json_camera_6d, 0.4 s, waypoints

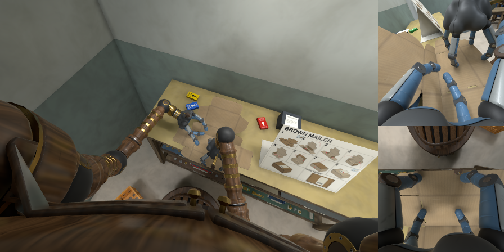R 160 188 920, -1 52 86, -37 -80 48, 129, tips 0 -75 179, 75 0 179, 0 74 178, -74 -1 179. L 92 28 939, 84 52 11, -21 51 -83, 195, tips 0 147 156, 15 0 179, 3 -77 179, -20 0 179. Base. Camera 917, 0 -49 -87
{"right": {"position": [0.160, 0.188, 0.920], "rotation": [-0.931, 0.309, -0.195, -0.365, -0.798, 0.479], "gripper": 0.129, "thumb": [0.000, -0.075, 0.179], "index": [0.075, 0.000, 0.179], "middle": [0.000, 0.074, 0.178], "ring": [-0.074, -0.001, 0.179]}, "left": {"position": [0.092, 0.028, 0.939], "rotation": [0.492, -0.678, -0.546, -0.212, 0.515, -0.831], "gripper": 0.195, "thumb": [0.000, 0.147, 0.156], "index": [0.015, 0.000, 0.179], "middle": [0.003, -0.077, 0.179], "ring": [-0.020, 0.000, 0.179]}, "base": [0.000, 0.000, 0.000]}

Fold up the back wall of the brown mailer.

{"right": {"position": [0.160, 0.196, 0.927], "rotation": [-0.930, 0.304, -0.208, -0.368, -0.770, 0.520], "gripper": 0.131, "thumb": [0.000, -0.075, 0.179], "index": [0.075, 0.000, 0.179], "middle": [0.001, 0.075, 0.180], "ring": [-0.075, 0.002, 0.180]}, "left": {"position": [0.079, 0.057, 0.942], "rotation": [0.394, -0.491, -0.777, -0.341, 0.707, -0.620], "gripper": 0.195, "thumb": [0.000, 0.147, 0.155], "index": [0.014, 0.000, 0.179], "middle": [-0.009, -0.078, 0.179], "ring": [-0.020, 0.000, 0.179]}, "base": [0.000, 0.000, 0.000]}
